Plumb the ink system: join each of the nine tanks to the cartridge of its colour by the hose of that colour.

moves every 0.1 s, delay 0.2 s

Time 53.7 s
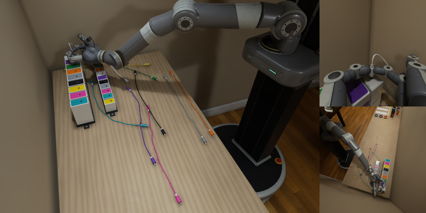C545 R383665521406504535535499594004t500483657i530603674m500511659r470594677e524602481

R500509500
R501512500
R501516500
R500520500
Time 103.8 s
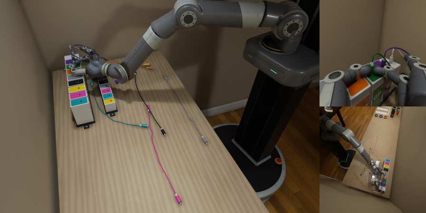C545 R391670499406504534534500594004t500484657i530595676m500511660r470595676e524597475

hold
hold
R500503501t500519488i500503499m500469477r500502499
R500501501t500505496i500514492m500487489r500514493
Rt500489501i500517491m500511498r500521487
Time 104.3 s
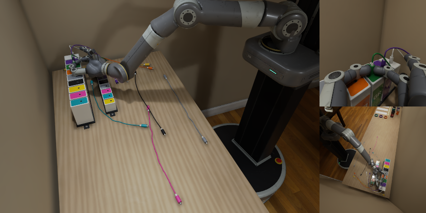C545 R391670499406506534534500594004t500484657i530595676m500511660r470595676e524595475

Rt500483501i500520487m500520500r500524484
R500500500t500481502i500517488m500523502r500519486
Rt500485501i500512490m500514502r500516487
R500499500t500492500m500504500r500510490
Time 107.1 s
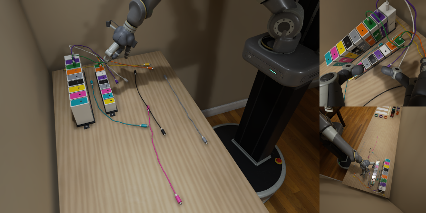C545 R440662496446583483526535590043t500466658i530624657m500532660r470624658e552541504

R510520511504501482500
R508522509506502483500
R507524508507502483500
R506526508508503483500
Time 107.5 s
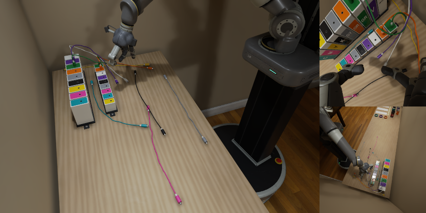C545 R445670501467593484533527591043t500466658i530624657m500532660r470624658e544547496

R506529508508503484500
R507531507506502489500
R507530507503501494500
R506522506
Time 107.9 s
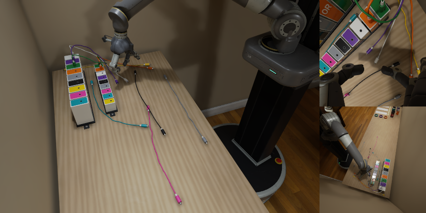C545 R448681505491599495541508591043t500466658i530624657m500532660r470624658e534561487

R504514504501500499500e498507505
R502507501e500503504
Re500501501
hold
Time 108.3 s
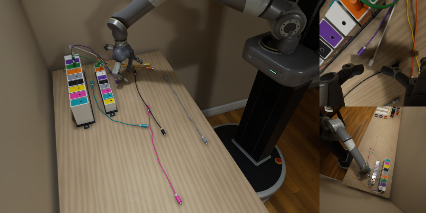C545 R452693508500600500543500590043t500466658i530624657m500532660r470624658e531569487

hold
R500510500498503498500t500506500m500495500r500501499
R499520499497506496500
R498522499498505496500m500495500
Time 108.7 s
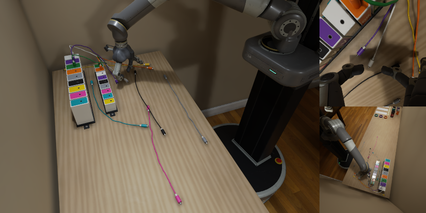C545 R452693508500600499543500590042t500466658i530624657m500532660r470624658e531569487

R499517499499503497500t500503500m500495500
R500511500t500503500m500495500
R500507500m500495500
Rt500503500m500495500
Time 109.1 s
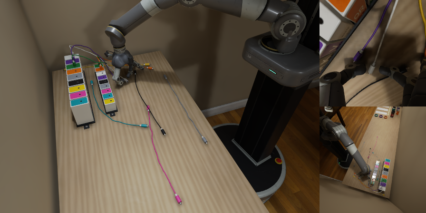C545 R451702508506600496549500587030t500472658i530624657m500525660r470623659e528579488

Rt500503500m500496500
Rt500504500m500496500
Rm500496500
Rt500504500m500496500
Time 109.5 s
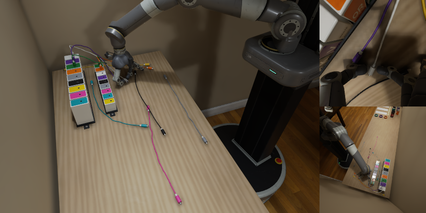C545 R451703508506600496549500587022t500474658i530624657m500520660r470623659e528581488

R501502500t500504500m500496500
Rt500504500m500496500
Rt500504501m500496501
Rt500503499i500499501m500494498r500501499
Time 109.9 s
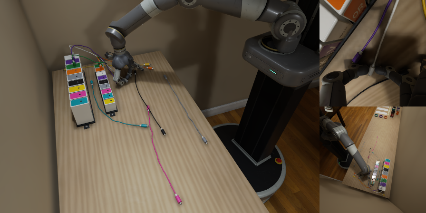C545 R451703508506600496549500587013t500479657i530624657m500515659r470623659e528581488

Rt500512494i500495504m500481489r500498501
R500503500t500520488i500493506m500470478r500495504
Rt500522486i500492506m500468475r500493506
Rt500521487i500492506m500468476r500493505
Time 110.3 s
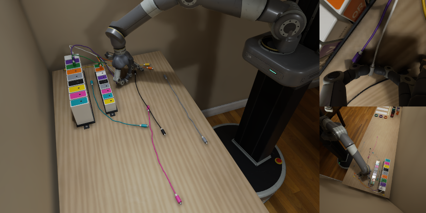C545 R451703508506600496549500587008t500481657i530623658m500512659r470621660e528581488

R500501499t500521487i500492506r500493505
R500497499i500492506r500492505
R500490499i500492506r500492505
R499479499i500492505r500492505
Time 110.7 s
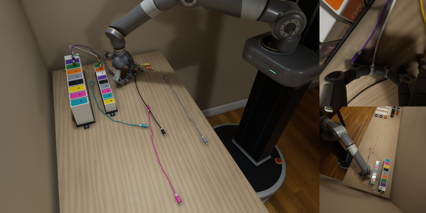C545 R451703508506600498549499587005t500483657i530619661m500511659r470615665e527581488

R499471500i500492505r500492505
R501480500i500492505r500492505
R501493500i500493504r500493504
Ri500493504
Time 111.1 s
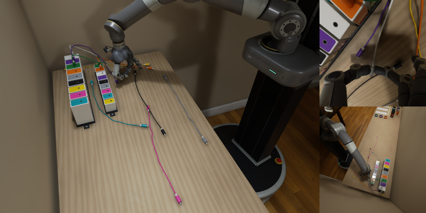C545 R451694508505600497549500587005t500483657i530608668m500512659r470604672e529575488

Ri500493504r500497501
R500500500
R500498500i500494503r500498501
R500489500501500504500r500497501
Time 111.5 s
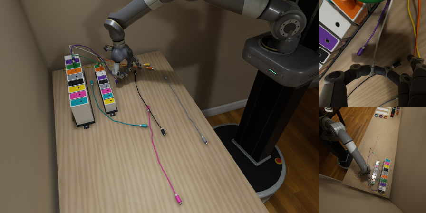C545 R451693508506600496549500587005t500483657i530600673m500512659r470598675e529574488

R501480500501500508500
R502478499502499511500
R501483500503499513500
R500486499503500514500
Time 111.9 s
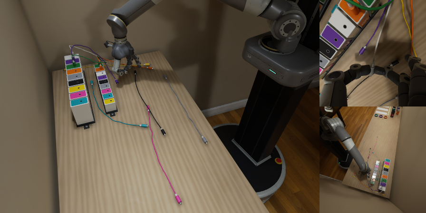C545 R451688508498600498549503587005t500483657i530595676m500512659r470595676e532567487

R500486500503500514500
R499486501503500514500
R499487501503500514500
R498488500503500514500
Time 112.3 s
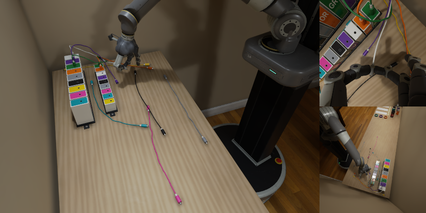C545 R451681508476597502547510588005t500483657i530595676m500512659r470595676e539552486

R497488500503501515500
R495487500504501515500
R494487502504502515500
R491487501504503515500
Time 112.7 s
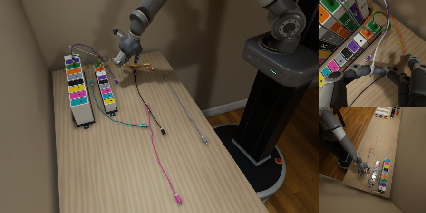C545 R449675508456589506545516588005t500483657i530595676m500512659r470595676e546543488

R490488502506503515500
R488488502508501515500
R487490502509500515500
R487492502509500514500e493506492
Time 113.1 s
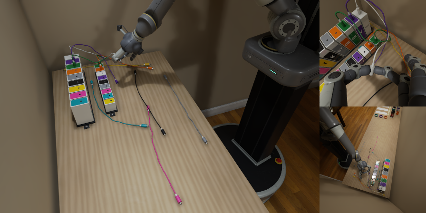C545 R445670509437576515544519588005t500483657i530595676m500512659r470595676e549540488

R487493502509499514500e491509492
R487495501509499514500
R488497500509499514500
R487499500509499515500
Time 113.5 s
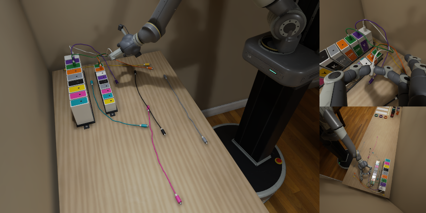C545 R438666510422559523539516591005t500483657i530595676m500512659r470595676e547542485

R487500499509499515500
R487503498509500514500
R487505498509500514500
R487508497510500515500
